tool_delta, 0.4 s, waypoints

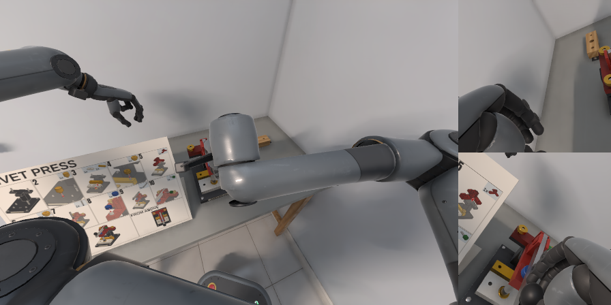R -39 353 275, 0 100 0, -29 0 96, 26, tips 16 25 123, 25 69 124, 6 67 124, -13 41 58. L -334 304 446, 0 100 0, -55 0 -84, 19, tips 17 -29 123, 25 -65 124, 6 -65 125, -13 -40 66. Base. Head 14 46. Camera 1335, 0 72 69, 100 0 0

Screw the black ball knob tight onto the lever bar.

R497500500500500409507t500497500i500505500m500504500r500500500 L501500499500500500499t500500500i500500500m500500500r500500500 B500500500
